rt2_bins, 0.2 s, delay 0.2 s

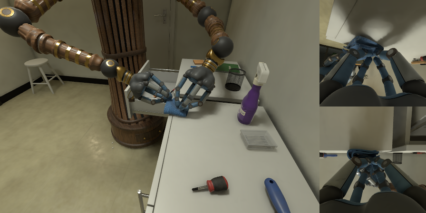R 710 -146 840, 64 64 -42, -29 71 64, 0, tips 0 -11 179, 7 -1 180, -1 9 182, -14 1 181. L 796 -130 839, 0 -67 -74, 71 52 -47, 13, tips 0 16 179, 16 0 179, 0 -16 179, -16 0 179. Camera 1188 -504 1223, -67 45 -59, 56 83 -1

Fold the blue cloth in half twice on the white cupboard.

0 127 128 131 128 128 128 255 128 128 128 128 128 128 128 128 128 128 128 128 128 128 128 128 128 128 236 128 128 128 128 128 128 128 128 128 128 128 128
